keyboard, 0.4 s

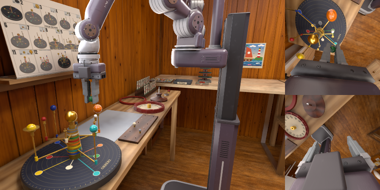R 309 129 1469, 0 100 0, 75 0 67, 94. L -176 166 597, -1 100 -1, 99 0 -17, 18. Base. Camera 426, 0 24 97, 100 0 0

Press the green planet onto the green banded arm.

L> f24 w1 x18
